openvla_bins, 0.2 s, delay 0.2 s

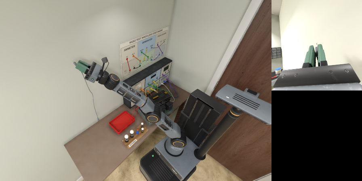R -289 -131 678, -81 -44 -39, 8 -74 67, 10. Base. Camera 1039, 1 -73 -68

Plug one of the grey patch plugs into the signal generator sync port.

128 128 128 128 128 128 0 128 128 128
